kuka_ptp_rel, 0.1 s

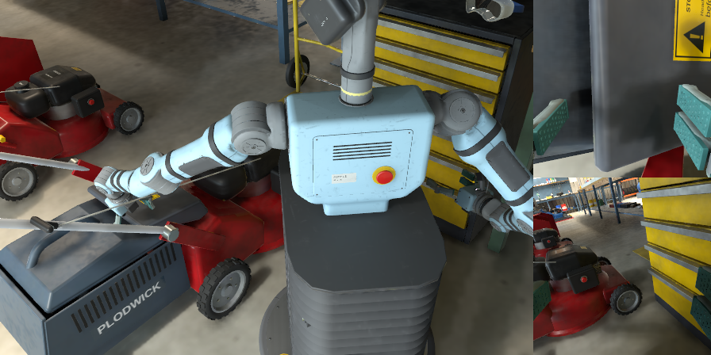R joints -38 39 86 -1 41 -138, 300 -335 548, 92 38 -12, 35 -91 -21, 120. L joints 17 53 28 -103 59 -13, 324 610 466, 36 -6 -93, 67 -67 31, 96. Torso joints 79. Camera -877 181 1550, 78 1 -63, -4 -100 -6

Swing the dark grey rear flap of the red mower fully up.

R: PTP_REL {A1 0.06, A2 -0.01, A3 -0.15, A4 -0.05, A5 0.13, A6 0.08}
L: PTP_REL {A1 -1.85, A2 0.81, A3 2.95, A4 1.16, A5 0.48, A6 1.96}
